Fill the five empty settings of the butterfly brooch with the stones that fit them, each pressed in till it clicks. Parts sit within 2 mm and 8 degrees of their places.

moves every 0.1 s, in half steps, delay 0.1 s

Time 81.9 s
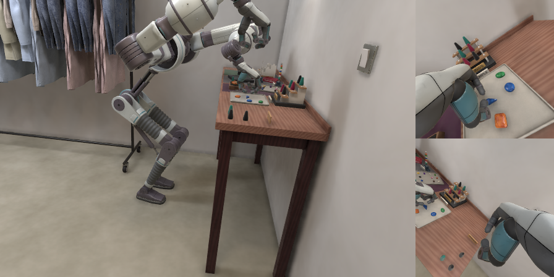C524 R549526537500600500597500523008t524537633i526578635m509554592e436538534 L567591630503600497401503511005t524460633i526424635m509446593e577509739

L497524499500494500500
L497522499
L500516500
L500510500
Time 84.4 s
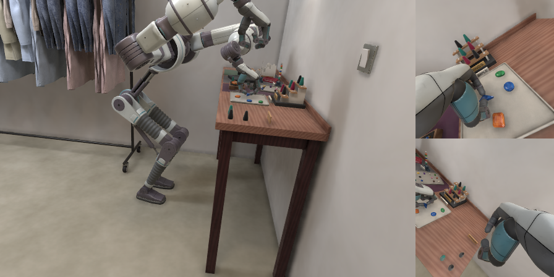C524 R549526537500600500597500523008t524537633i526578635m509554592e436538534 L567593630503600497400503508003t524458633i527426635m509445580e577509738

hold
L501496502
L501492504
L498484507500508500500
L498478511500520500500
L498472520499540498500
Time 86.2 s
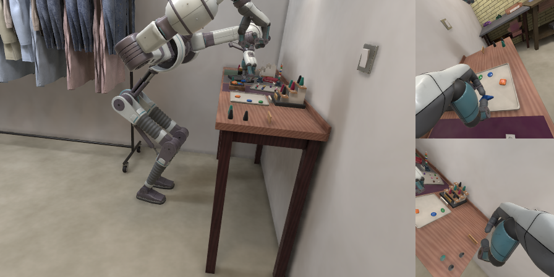C524 R549526537500600500597500523008t524537633i526578635m509554592e435538534 L564578650499600495476505597003t524458633i527426635m509445580e575517792

L497494541501566502500
L495496542501566502500e507562515
L495498542501566504500e508558506
L494500540501566504500e511558494
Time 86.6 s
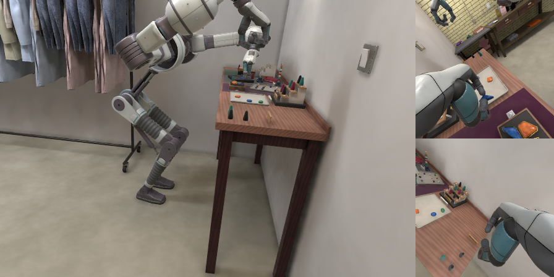C524 R550526537500600500597500523008t524537633i526578635m509554592e436538534 L563577658497600495521505598003t524458633i527426635m509445580e576529798

L494500540501566504500e512552485
L494502540501566502500e513542475
L494504540501568502500e513534470
L494504540503568501500e514530466
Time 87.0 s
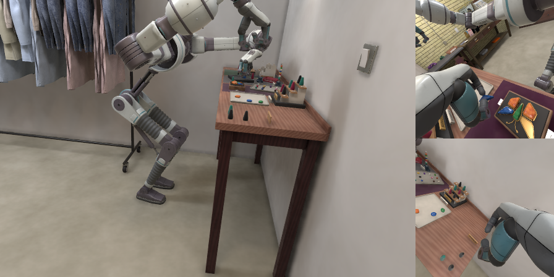C524 R549526537500600500597500523008t524537633i526578635m509554592e435538534 L562577667494600497561506579003t524458633i527426635m509445580e578539797

L494506540503566503500e513524464
L494508540503566503500e513518458
L494510540503566501500e512514460
L492512539504566501500e512516460
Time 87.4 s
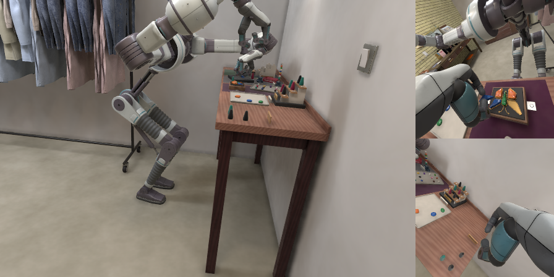C524 R550526537500600500597500523008t524537633i526578635m509554592e436538534 L561578675492600499589507544003t524458633i527426635m509445580e580544791

L494512538504566501500e511510456
L493516536504566501500e510510461
L495520535502566499500e508510461
L494524532504566499500e507490466
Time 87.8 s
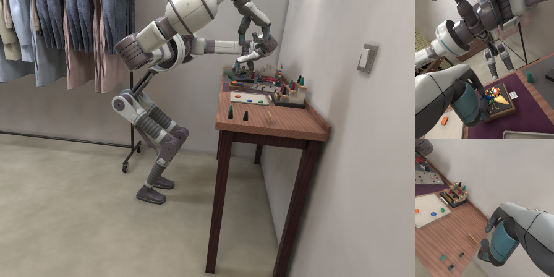C524 R549526537500600500597500523008t524537633i526578635m509554592e435538534 L560580683493600503600507501003t524458633i527426635m509445580e582547784

L495522529504566499500e505452465
L495520523504560501500e502428470
L495516516504550501500e499426473
L497514509502536499500e498444475
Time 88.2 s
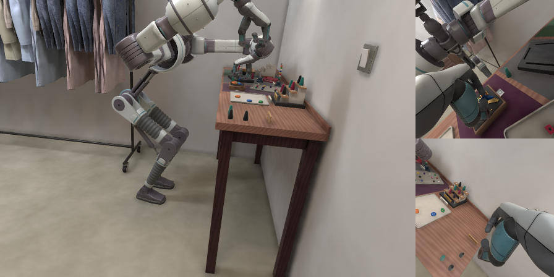C524 R550526537500600500597500523008t524537633i526578635m509554592e436538534 L559585689495600506591507458003t524458633i527426635m509445580e583540778

L500510506502524499500e499466484
Le499484492
hold
hold
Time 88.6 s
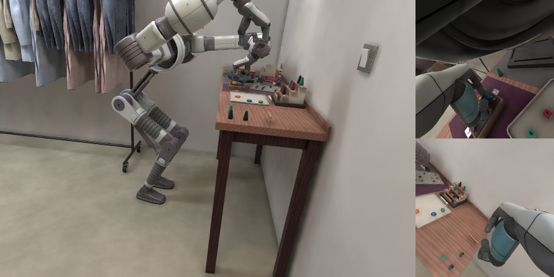C524 R549526537500600500597500523008t524537633i526578635m509554592e435538534 L559587691496600508581508442003t524458633i527426635m509445580e583532775

hold
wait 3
L500504500e499490496
L499508498e498484494
L499510498502500499500e497478492
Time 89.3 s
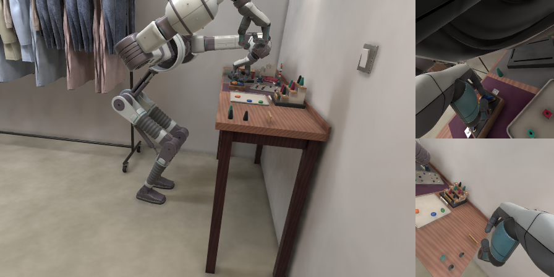C524 R549526537500600500597500523008t524537633i526578635m509554592e435538534 L559587691496600508582508443003t524458633i527426635m509445580e582531775

L500510500e497480492
Le497482499
L500504500
L500502500
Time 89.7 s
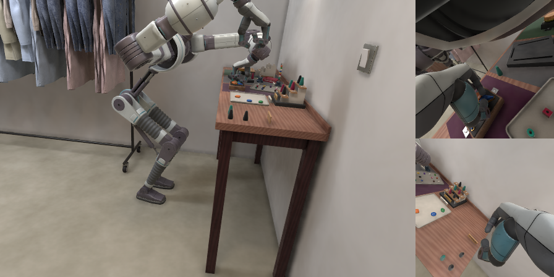C524 R549526537500600500597500523008t524537633i526578635m509554592e435538534 L559589690496599509582508443003t524458633i527426635m509445580e582528774

Lt501497499
Lt500499500i500501500
Lt500501500i500499500
hold
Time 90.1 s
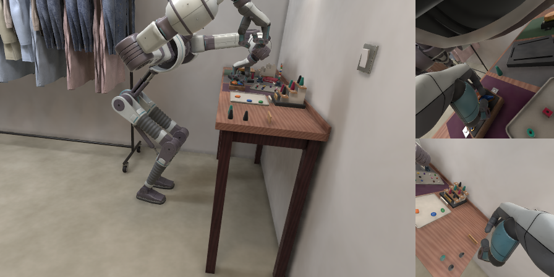C524 R549526537500600500597500523008t524537633i526578635m509554592e436538534 L559589690496600509582508443003t524458634i527426635m509445580e582527774

Lt500501500i500498500
Lt500502500
Lt500502500i499497501
Li499496501
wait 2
Li499497501
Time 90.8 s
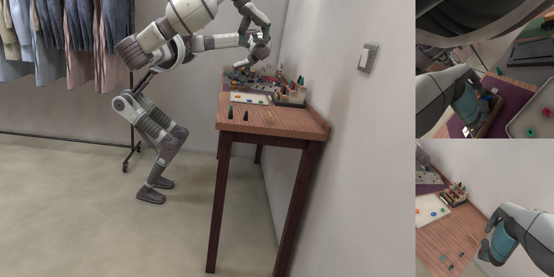C524 R549526537500600500597500523008t524537633i526578635m509554592e436538534 L559589690496600509582508443007t523461633i526423635m509445580e582527774

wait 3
L500494500
L499488503500502500500
L492486513499506503500m500500501
L486488522499508503500i500501500m500501506e495480516
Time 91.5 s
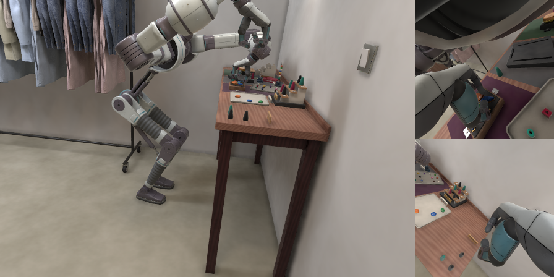C524 R549526537500600500597500523008t524537633i526578635m509554592e436538534 L559588691496600509581508442008t523461633i526421636m509445580e582527774

L487494523499508503500m500500507e490464514
L491498518499506503500t501500500m500500508e491464510
L494510508m500500507
L499516503
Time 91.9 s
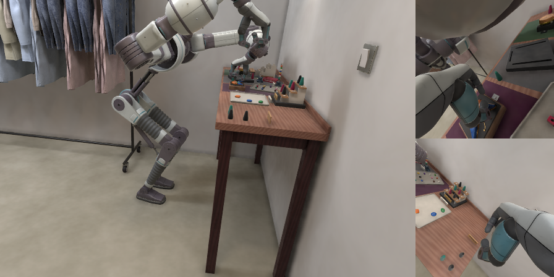C524 R549525537500600500597500523008t524537633i526578635m509554592e435538534 L556587695495600508578509438007t524461633i526422636m509445589e580522777

L502524499
L502530499
L502532499i500501499
L500534500
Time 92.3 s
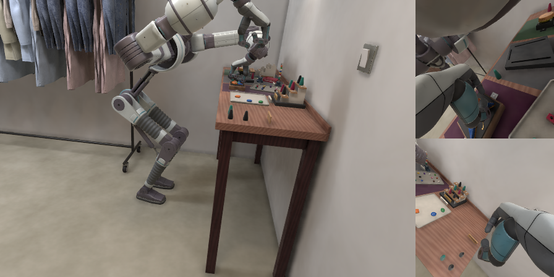C524 R549526537500600500597500523008t524537633i526578635m509554592e435538534 L557589694496600508578508438005t524458629i526422636m509445592e581523777

Lt500504506
Lt500506508
L497530503
Lt499508510e504508492
Lt499509510
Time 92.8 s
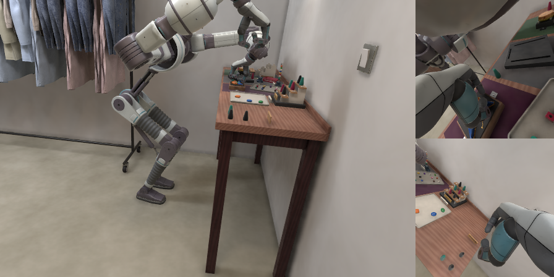C524 R549526537500600500597500523008t524537633i526578635m509554592e435538534 L557589694496600507578507438003t524457628i526422635m509445592e581524777

Lt499509511
Lt499510511
L499524503t499517511i499495500
L499508503t500520511i499492500m500500501
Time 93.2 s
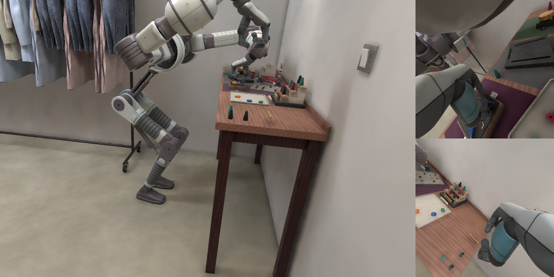C524 R549525537500600500597500523008t524537633i526578635m509554592e436538534 L557589694496600507578507438003t524457629i526422635m509445592e580522778

L499496503t500526509i499489500
L501490502t500529506i499489500
L504474505t499531506i498489506e496486501
L502454512t498531509i497489512e491470510
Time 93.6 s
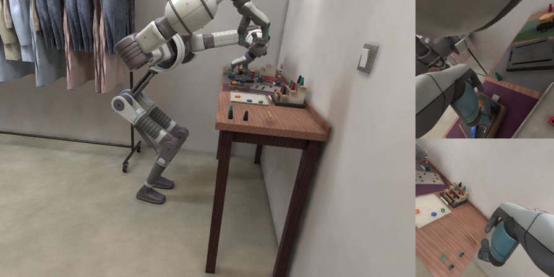C524 R549525537500600500597500523008t524537633i526578635m509554592e436538534 L556586695496600507578508438025t524474637i525411635m509445593e580522778

L494426527t496508510i497492513e484458527
L487410542t495493507e478454541
L486408558t499486503i499499503e472454556
L484418566e469460565
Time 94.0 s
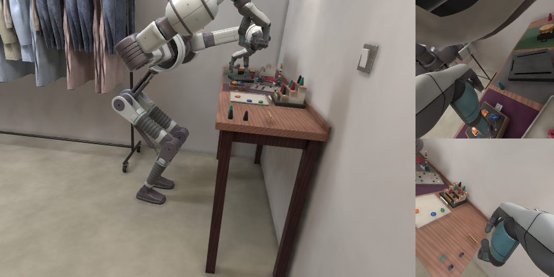C524 R549526537500600500597500523008t524537633i526578635m509554592e436538534 L555574700495600508578509438053t520496648i522399649m509445593e577515783

L487434568t500496499e470472567
L487452561t500498499e473480558
L489472548t500499500e479488545
L491484535
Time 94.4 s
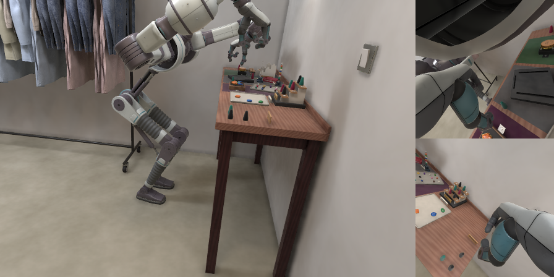C524 R549526537500600500597500523008t524537633i526578635m509554592e435538534 L552560713495600508578509438043t520485649i521399650m509445593e571508796

L496492518
Lt501500500
L500500500
hold
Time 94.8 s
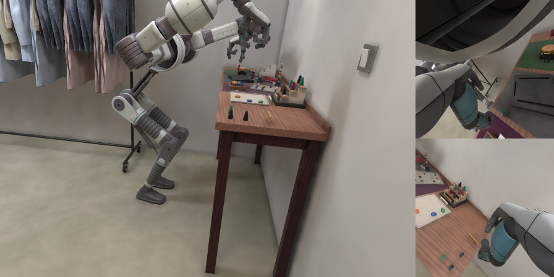C524 R549526537500600500597500523008t524537633i526578635m509554592e435538534 L551557717495600508578509438042t521485649i521399650m509445593e569508801

hold
hold
hold
hold
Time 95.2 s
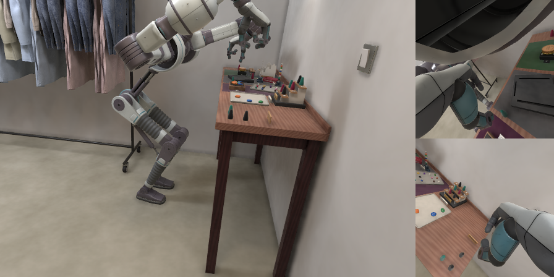C524 R549526537500600500597500523008t524537633i526578635m509554592e435538534 L551557717495600508578509438042t522485649i521399650m509445593e569507801

hold
hold
hold
hold
